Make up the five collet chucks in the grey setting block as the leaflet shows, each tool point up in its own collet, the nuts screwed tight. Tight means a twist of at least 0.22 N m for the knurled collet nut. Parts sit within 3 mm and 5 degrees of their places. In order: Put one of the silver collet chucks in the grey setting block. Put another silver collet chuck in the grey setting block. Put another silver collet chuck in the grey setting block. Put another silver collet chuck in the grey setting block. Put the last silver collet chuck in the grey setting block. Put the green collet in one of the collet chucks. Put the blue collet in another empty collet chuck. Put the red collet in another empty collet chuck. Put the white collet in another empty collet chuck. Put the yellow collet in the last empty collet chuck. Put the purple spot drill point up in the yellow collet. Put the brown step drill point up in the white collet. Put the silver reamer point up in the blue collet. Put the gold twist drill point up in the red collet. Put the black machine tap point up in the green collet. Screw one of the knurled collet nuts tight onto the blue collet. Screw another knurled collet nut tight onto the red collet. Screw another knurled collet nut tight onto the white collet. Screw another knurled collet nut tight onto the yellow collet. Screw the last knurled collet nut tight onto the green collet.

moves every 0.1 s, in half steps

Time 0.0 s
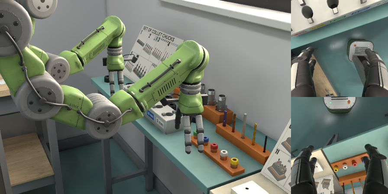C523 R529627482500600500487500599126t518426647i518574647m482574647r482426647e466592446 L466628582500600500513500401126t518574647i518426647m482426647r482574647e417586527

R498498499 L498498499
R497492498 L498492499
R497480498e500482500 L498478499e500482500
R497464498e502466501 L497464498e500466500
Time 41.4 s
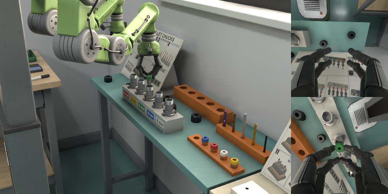C523 R500618597500600500400500493017t518484646i518517646m482505645r482495645e465572529 L462612679501600500455500589042t518529646i518471647m482471646r482529646e423571616

hold
R500510497
R501520496
R499524494
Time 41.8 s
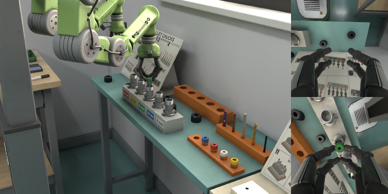C523 R500621597500600500400500493017t518484646i518517646m482505645r482495645e465573529 L462612679501600500455500589042t518529646i518471647m482471646r482529646e423571616

R500524497
R500524497
R498520499
hold
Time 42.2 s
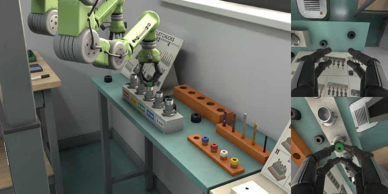C523 R500626597500600500400500493017t518484646i518517646m482505645r482495645e465576529 L462612679501600500455500589042t518529646i518471647m482471646r482529646e423571616

R500502497
hold
hold
Rt500507497i500490496m500492496r500508496
Rt501500500i500499500m500499500r500501500
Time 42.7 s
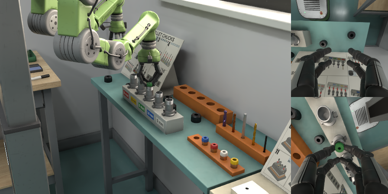C523 R500626597501600500400501493017t518484646i518517646m482506645r482495645e465576529 L462612679501600500455500589042t518529646i518471647m482471646r482529646e423571616

Rt500499500i500501500m500501500r500499500
Rt500498500i500501500m500501500r500499500
Rt500498500i500502500m500502500r500498500
Rt500497500i500502500m500502500r500498500
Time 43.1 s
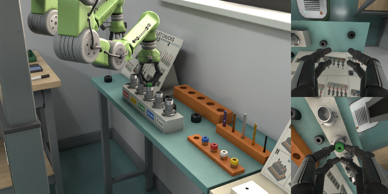C523 R500626597501600500400501493022t518481646i518520646m482508645r482492645e465576529 L462612679501600500455500589042t518529646i518471647m482471646r482529646e423571616

Rt500492500i500508500m500513500r500487500
Rt500491500m500514501r500485501
Rt500495500i500504500m500513501
Rt500501500i500499500r500493501
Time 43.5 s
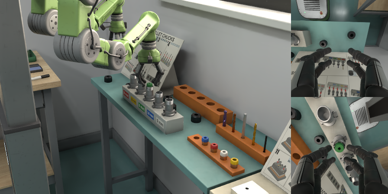C523 R500626597501600500400501493037t518473646i518527647m482520646r482479646e465576529 L462612679501600500455500589042t518529646i518471647m482471646r482529646e423571616

R498488496t500503500
R498472496i500498500
R504458488
R515452471
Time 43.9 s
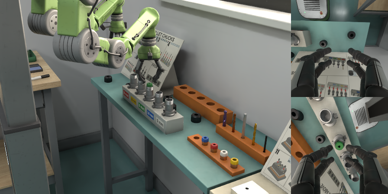C523 R501621596501600500400501493032t518476646i518524646m482523646r482477647e465574528 L462612679501600500455500589042t518529646i518471647m482471646r482529646e423571616

R535462443
R553486414
R563504394
R569510387
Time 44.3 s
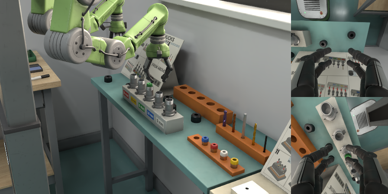C523 R511617580500600501400500493032t518476646i518524646m482523646r482477647e465573519 L462612679501600500455501589042t518529646i518471647m482471646r482529646e423571616

R569510387
R569510387
R569510387
R568510385
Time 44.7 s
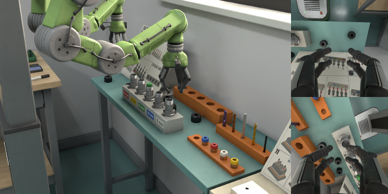C523 R526619556500600501400500493032t518476646i518524646m482523646r482477647e465573511 L462612679501600500455500589042t518529646i518471647m482471646r482529646e423571616

R571508385
R571510385
R568518388
R563532394e530498485 Le502502501
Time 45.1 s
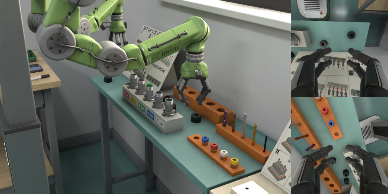C523 R539621536500600501400500493032t518476646i518524646m482523646r482477647e469573507 L462612679501600500455500589042t518529646i518471647m482471646r482529646e423571616

R551556416
R531584448
R513590474
R502568491
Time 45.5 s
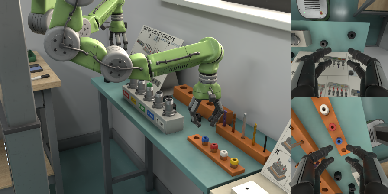C523 R548637520499600500400499493032t518476646i518524646m482523646r482477647e473577505 L462612679501600500455500589042t518529646i518471647m482471646r482529646e423572616

R498538499
R497516500
hold
hold
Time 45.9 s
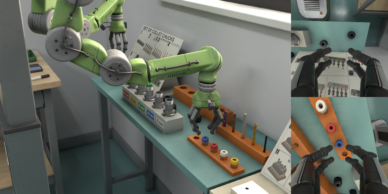C523 R548642520500600500400500493032t518476646i518524646m482523646r482477647e472579505 L462612679501600500455500589042t518529646i518471647m482471646r482529646e423572616

R500514500
R500528500t500502500i500497500m500498500r500503500
R498532499t500504500i500495500m500496500r500505500
R498526499t500504500m500496500r500505500
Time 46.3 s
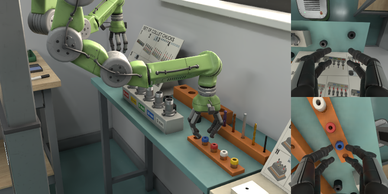C523 R548646521500600500400500493028t518478646i518522647m482522646r482479647e473581505 L462612679501600500455500589042t518529646i518471647m482471646r482529646e423572616

R498516499t500504500i500495500m500496500r500505500
R498504499t500504500i500495500m500496500r500505500
Rt500504500i500495500m500496500r500505500
Rt500499500i500500499m500496500r500505500
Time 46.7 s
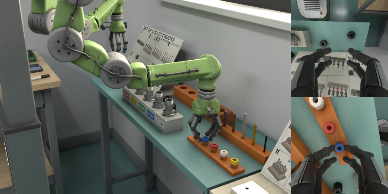C523 R548649521500600500400500493020t518482647i518518647m482517646r482485647e473581505 L462612679501600500455500589042t518529646i518471647m482471646r482529646e423572616

Rt500499500i500500499m500496500r500505500
Rm500496500r500505500
Rm500496500r500505500
Rm500495500r500505500
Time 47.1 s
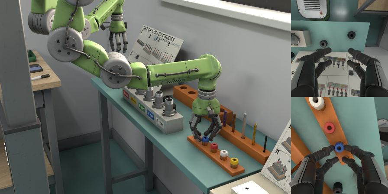C523 R548649521500600500400500493022t518481647i518519646m482513646r482490647e473581505 L462612679501600500455500589042t518529646i518471647m482471646r482529646e423572616

Ri500501500m500495500r500505500
Rm500495500r500504500
Rm500495500
Rt500501500i500499500m500499500r500502499
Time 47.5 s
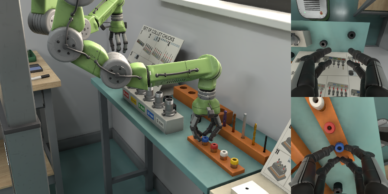C523 R548649521501600500400501493023t518481647i518520646m482508647r482494647e473581505 L462612679501600500455500589042t518529646i518471647m482471646r482529646e423572616

Rt500506498i500491497m500492496r500509495
Rt500502500i500498500m500497499r500502499
Rm500497499r500503499
Rt500506498i500492498m500490496r500510496
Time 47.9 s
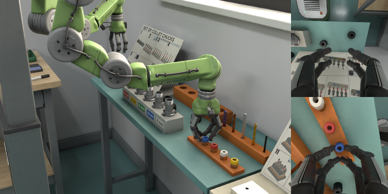C523 R548649521500600500400500493021t518482647i518519647m482508647r482494647e473581505 L462612679501600500455500589042t518529646i518471647m482471646r482529646e423572616

R498498499t500512495i500484493m500483491r500518491
R498486499t500514494i500480492m500480489r500520489
R499468502m500480490r500520489
R492446517m500480490
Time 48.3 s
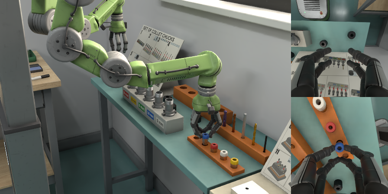C523 R548644521501600500400501493017t518484646i518517646m482506646r482496646e472580505 L462612679501600500455500589042t518529646i518471647m482471646r482529646e423572616

R483432538
R475434567
R466444591
R462450603
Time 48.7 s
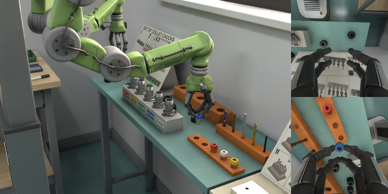C523 R543631537501600500400501493017t518484646i518517646m482506646r482496646e471577507 L462612679501600500455500589042t518529646i518471647m482471646r482529646e423572616

R462450605
R462450605
R461452604
R459450603
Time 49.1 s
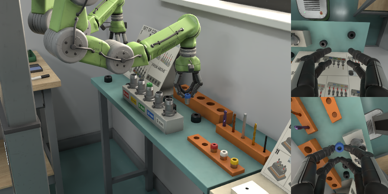C523 R535621559501600499400501493017t518484646i518517646m482506646r482496646e472573514 L462612679501600500455500589042t518529646i518471647m482471646r482529646e423572616

R455452599
R434462583
R412474563
R403490538
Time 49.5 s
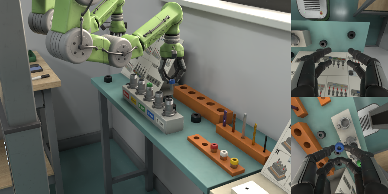C523 R520614576501600500400501493017t518484646i518517646m482506646r482496646e470570521 L462613679501600500455500589042t518529646i518471647m482471646r482529646e423572616

R414500519
R442514505
R472522500
R493518499
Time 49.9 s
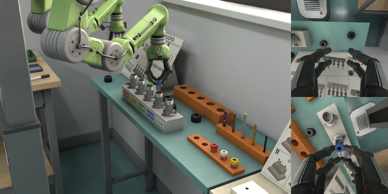C523 R509617578501600500400501493017t518484646i518517646m482506646r482496646e464573518 L462612679501600500455500589042t518529646i518471647m482471646r482529646e423572616

hold
R500500497
hold
hold
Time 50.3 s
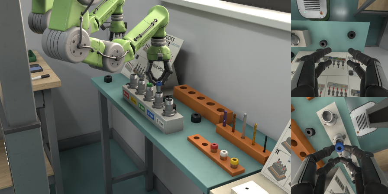C523 R509618578501600500400501493017t518483646i518517646m482506646r482496646e464574518 L462612679501600500455500589042t518529646i518471647m482471646r482529646e423572616

hold
R498498496
R499498494
hold
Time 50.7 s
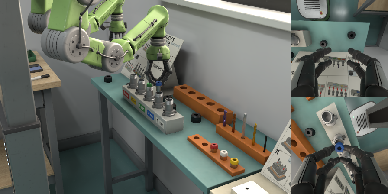C523 R509618578501600500400501493017t518483646i518517646m482506646r482496646e464574518 L462612679501600500455500589042t518529646i518471647m482471646r482529646e423572616

hold
hold
R498510499
R500520497
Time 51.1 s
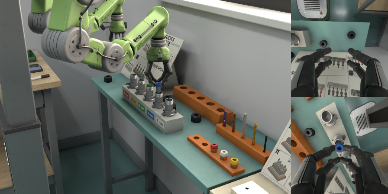C523 R509619578500600500400500493017t518484646i518517646m482506646r482496646e464574518 L462612679501600500455500589042t518529646i518471647m482471646r482529646e423572616

R500524497
R500524497
R500524497
R500520497
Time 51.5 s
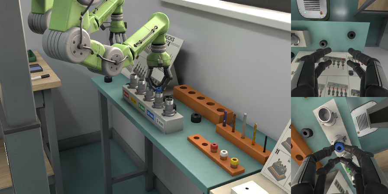C523 R509625578500600500400500493017t518483646i518517646m482506646r482496646e464577517 L462612679501600500455500589042t518529646i518471647m482471646r482529646e423572616

R500512497
hold
hold
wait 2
Rt500510497i500486495m500485493r500515493
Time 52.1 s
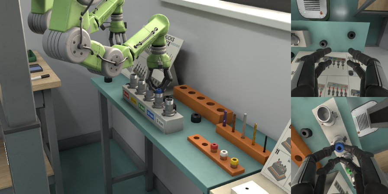C523 R509626578500600500400500493017t518484646i518517646m482506646r482496646e464578517 L462612679501600500455500589042t518529646i518471647m482471646r482529646e423572616

Rt500503499i500495499m500495498r500505498
Rt500499500i500501500m500501500r500499500
Rt500499500m500501500r500499500
Rt500499500i500502500m500501500r500498500
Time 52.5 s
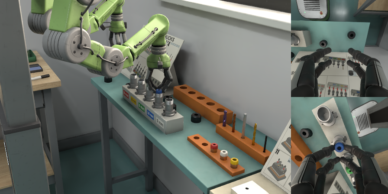C523 R509626578500600500400500493021t518482646i518519646m482508647r482494647e464578517 L462612679501600500455500589042t518529646i518471647m482471646r482529646e423572616

Rt500498500i500502500m500502500
Rt500494500i500506500m500507500r500493500
Rt500490500i500509500m500515500r500485500
Rt500493500i500506500r500484500
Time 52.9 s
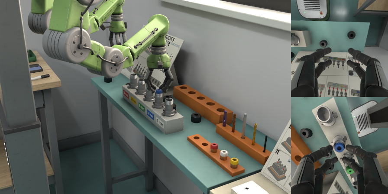C523 R509626578501600500400500493036t518474647i518525646m482518647r482485647e463578517 L462612679501600500455500589042t518529646i518471647m482471646r482529646e423572616

Rt500499500i500501500
R498496499t500503500i500498500
R498480499
R502464497t500502500
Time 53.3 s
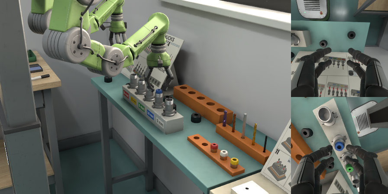C523 R510623578501600500400501493033t518475646i518525646m482524647r482476647e464577517 L462612679501600500455500589042t518529646i518471647m482471646r482529646e423572616

R521452493
R544452486
R578470475
R602494458
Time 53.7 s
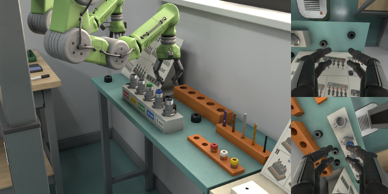C523 R522616575500600500400500493032t518476646i518525646m482524647r482476647e468572520 L462612679501600500455500589042t518529646i518471647m482471646r482529646e423572616

R594520429
R574534403
R553544384
R543544381
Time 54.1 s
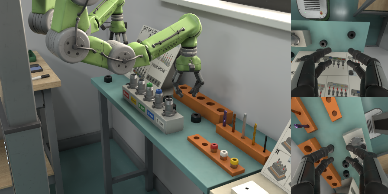C523 R537623554500600501400500493032t518476646i518524646m482524647r482476647e473574515 L462612679501600500455500589042t518529646i518471647m482471646r482529646e423572616

R539546380
R540546381
R542548383
R543548384
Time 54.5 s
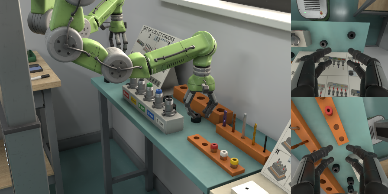C523 R546633530500600501400500493032t518476646i518524646m482524647r482476647e472578507 L462612679501600500455500589042t518529646i518471647m482471646r482529646e423572616

R541546387
R536540396
R525530420
R515518448
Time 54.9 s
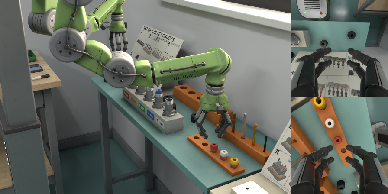C523 R553641510500600501400500493032t518476646i518524646m482524647r482476647e476580503 L462612679501600500455500589042t518529646i518471647m482471646r482529646e423572616

R507508475
hold
hold
hold
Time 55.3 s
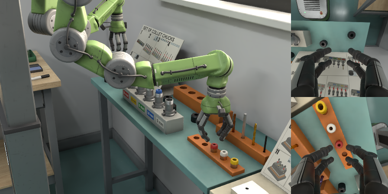C523 R554642509500600500400500493032t518476646i518524646m482524647r482476647e477580502 L462612679501600500455500589042t518529646i518471647m482471646r482529646e423572616

hold
hold
R500500500
R499500502
hold
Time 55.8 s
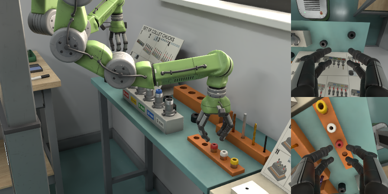C523 R554642509500600500400500493032t518476646i518524646m482524647r482476647e477580502 L462612679501600500455500589042t518529646i518471647m482471646r482529646e423572616

hold
hold
R500512500
R500526500t500502500i500498500m500497500r500503500
R498532499t500505500i500496500m500494500r500506500
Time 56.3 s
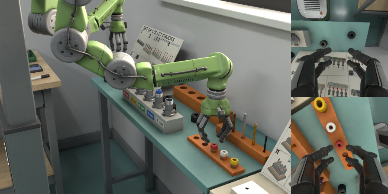C523 R554645509500600500400500493031t518477646i518524646m482523647r482477647e477581502 L462612679501600500455500589042t518529646i518471647m482471646r482529646e423572616

R498528499500498500500
R498516499t500505500i500496500m500494500r500506500
Rt500505500i500496500m500494500r500506500
Rt500505500i500496500m500494500r500506500
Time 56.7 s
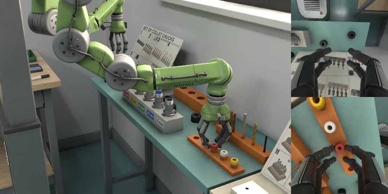C523 R554649509500600500400500492021t518483647i518520646m482516647r482484647e477582502 L462612679501600500455500589042t518529646i518471647m482471646r482529646e423572616

Rt500499500i500501500m500494500r500506500
Rt500499500m500494500r500506500
Rm500494500r500506500
Rm500494500r500506500
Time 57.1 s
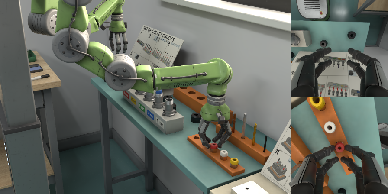C523 R554648509500600500400500492022t518482647i518520646m482510647r482490647e477582502 L462612679501600500455500589042t518529646i518471647m482471646r482529646e423572616

Rt500502499i500499500m500498499r500502499
Rt500508498i500490498m500492496r500509496
Rt500513495i500483494m500485491r500515491
Rt500515494i500479492m500481490r500519490
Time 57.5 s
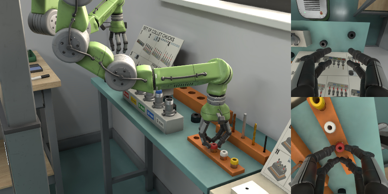C523 R554648509500600500400500492018t518484646i518519646m482506646r482494646e477582502 L462612679501600500455500589042t518529646i518471647m482471646r482529646e423572616

hold
hold
hold
R498496499
R498482499
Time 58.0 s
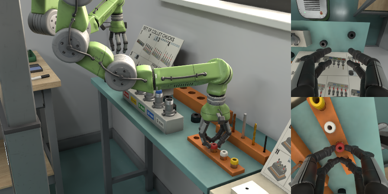C523 R554648509500600500400500492017t518485646i518518646m482505645r482495645e477582502 L462612679501600500455500589042t518529646i518471647m482471646r482529646e423572616

R496464502
R490436515
R483420538
R471428569
